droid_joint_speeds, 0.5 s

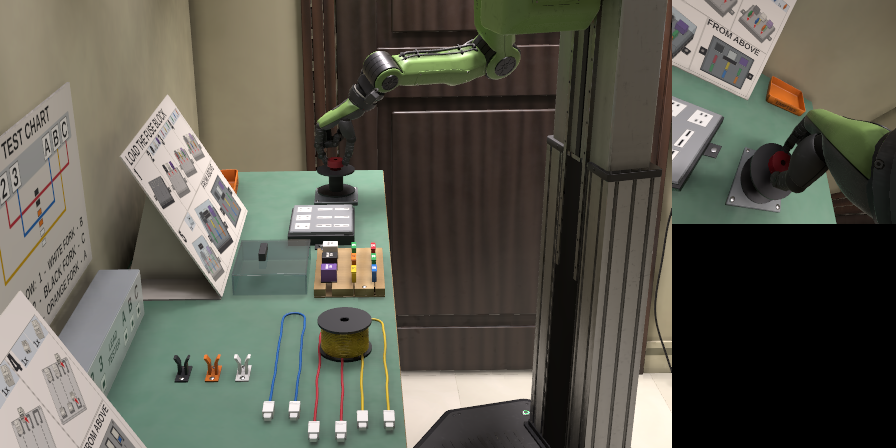R joints -24 30 122 -68 49, 352 -316 894, -1 0 -100, 87 -49 0, 17, tips 15 24 124, 16 68 125, 6 44 69, -11 41 62. Torso joints 835. Base. Camera 792 1608 1527, -21 -91 -37, -97 23 -2

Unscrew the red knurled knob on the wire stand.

[0.00, 0.00, 0.00, 0.00, 0.00, 1.00, -0.012, 0.013, 0.002, 0.011, -0.005, -0.001, 0.000, 0.000, 0.000, 0.000, 0.000, 0.000, 0.000, 0.000, 0.000, 0.000]
